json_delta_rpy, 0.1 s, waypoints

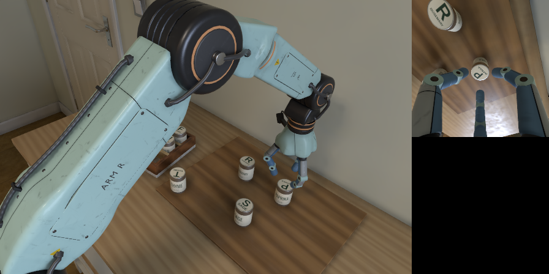R 571 -129 112, 0 0 -100, 38 -92 0, 51, tips 0 -33 147, 28 16 147, -29 16 146. Base. Camera -14 -304 678, 63 47 -62, 61 -79 1

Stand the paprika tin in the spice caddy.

{"arm": {"position": {"x": -0.7, "y": -1.5, "z": -22.0}, "rotation": {"roll": -0.2, "pitch": 0.1, "yaw": 0.6}, "grip": 0.35, "thumb": {"thumb_x": 0.0, "thumb_y": 0.4, "thumb_z": -0.1}, "index": {"index_x": -0.7, "index_y": -0.3, "index_z": -0.1}, "middle": {"middle_x": -0.2, "middle_y": 0.0, "middle_z": 0.0}}, "base": {"forward": 0.0, "left": -0.5, "turn_left": 0.0}}
